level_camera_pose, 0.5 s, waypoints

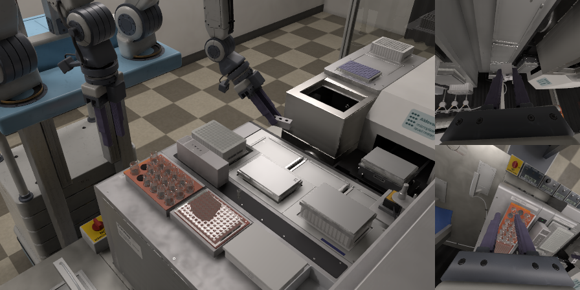R -224 503 689, 0 100 0, 46 0 89, 31. L 157 608 913, 62 71 -34, 48 0 88, 20. Camera 1672, 0 61 79, 100 0 0
R444626422500600500546500589031 L539652478562571466548500588020

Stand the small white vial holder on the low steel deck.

L538679486564571470542500591012
